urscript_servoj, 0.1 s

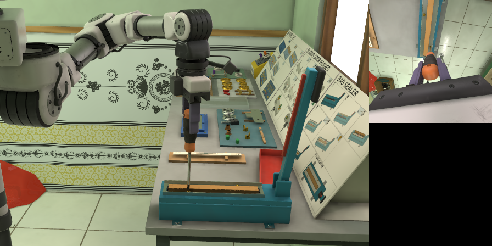R joints -63 101 70 130 68 98 -73, 578 -23 1061, 0 0 -100, 6 -100 0, 31. Torso joints 658. Base. Camera 311 -921 1423, 25 90 -36, 96 -27 1
servoj([-1.1075, 1.7695, 1.2136, 2.2633, 1.1824, 1.7115, -1.2758])
rq_move(182)
set_torso([0.658])
set_base([0.000, 0.000, 0.0000])

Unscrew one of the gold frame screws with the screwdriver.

servoj([-1.1081, 1.7624, 1.2107, 2.2689, 1.1854, 1.7116, -0.7398])
rq_move(205)
set_torso([0.659])
set_base([0.000, 0.000, -0.0001])
